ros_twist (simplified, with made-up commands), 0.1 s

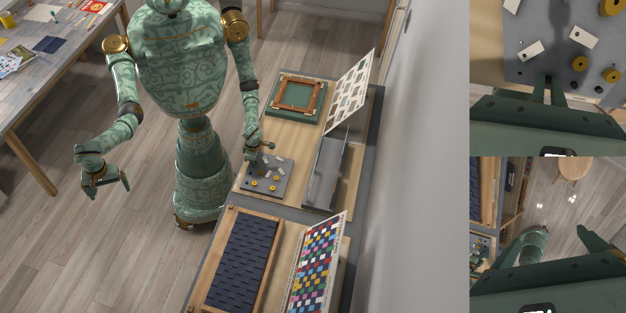R 576 -360 403, 0 1 -100, 0 -100 -1, 110. L 347 217 43, 1 0 -100, 82 -57 0, 12. Base. Camera 1413 -76 1510, -61 12 -79, 26 96 -6

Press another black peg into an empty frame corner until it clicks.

right_twist: {linear: {x: 0.000, y: 0.000, z: 0.000}, angular: {x: 0.00, y: 0.00, z: 0.00}}
right_gripper: {position: 0.110}
left_twist: {linear: {x: -0.010, y: 0.011, z: 0.094}, angular: {x: 0.00, y: 0.00, z: 0.00}}
left_gripper: {position: 0.007}
cmd_vel: {linear: {x: 0.000, y: 0.000}, angular: {z: 0.00}}
